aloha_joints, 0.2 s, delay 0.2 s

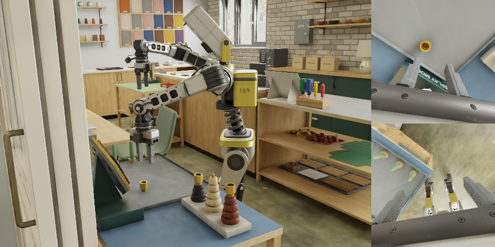R joints 113 13 -93 75 -69 98 -117, 465 -23 1183, 0 0 -100, 0 -100 0, 110. L joints 34 104 -55 106 97 -69 70, 295 512 965, -1 0 -100, -91 41 1, 45. Torso joints 473. Base. Camera -127 1788 1417, 19 -95 -23, -98 -19 -3
[0.595, 1.816, -0.954, 1.850, 1.685, -1.196, 1.225, 0.41, 1.980, 0.223, -1.616, 1.310, -1.196, 1.715, -2.036, 1.00, 0.473, 0.000, 0.000, 0.000]

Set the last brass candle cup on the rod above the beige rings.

[0.521, 1.643, -0.989, 1.774, 1.539, -1.101, 1.470, 0.41, 1.980, 0.225, -1.616, 1.312, -1.196, 1.715, -2.035, 1.00, 0.473, 0.000, 0.000, 0.000]
